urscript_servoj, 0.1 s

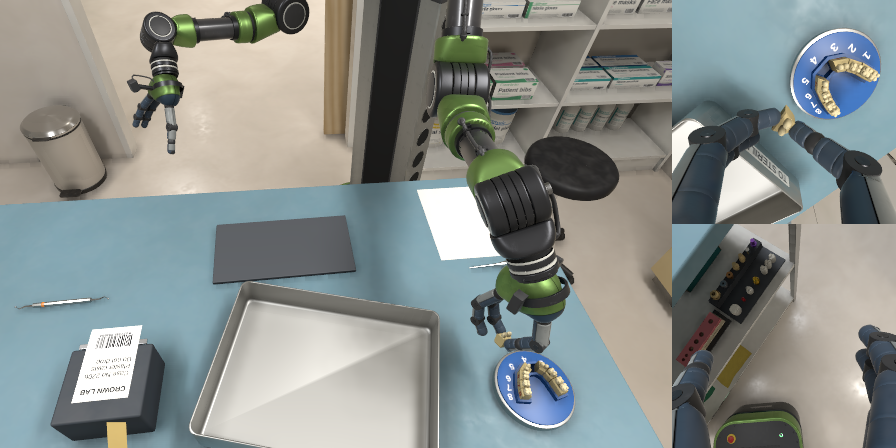R joints 12 2 96 46 -82 69, 582 -230 40, 49 0 -87, -2 -100 -1, 126, tips 0 -75 146, 12 74 147, -12 74 147. L joints 42 27 78 -26 -69 -136, 511 671 107, 8 6 -100, 11 99 7, 16, tips 0 13 145, 12 -11 146, -12 -29 147. Torso joints 711. Base. Camera 923 680 703, -50 -44 -75, -69 73 3
servoj([0.2068, 0.0416, 1.6839, 0.8023, -1.4272, 1.2017]) # right
rq_move(0) # right
set_thumb([0.000, -0.075, 0.146]) # right
set_index([0.012, 0.074, 0.147]) # right
set_middle([-0.012, 0.074, 0.147]) # right
servoj([0.7382, 0.4726, 1.3552, -0.4588, -1.2068, -2.3727]) # left
rq_move(222) # left
set_thumb([0.000, 0.013, 0.145]) # left
set_index([0.012, -0.011, 0.146]) # left
set_middle([-0.012, -0.029, 0.147]) # left
set_torso([0.711])
set_base([0.000, 0.000, 0.0000])

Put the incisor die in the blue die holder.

servoj([0.8260, 0.5831, 1.1458, -0.3760, -1.1568, -2.5155]) # left
rq_move(252) # left
set_thumb([0.000, 0.009, 0.143]) # left
set_index([0.012, -0.004, 0.142]) # left
set_base([0.000, 0.000, -0.0004])
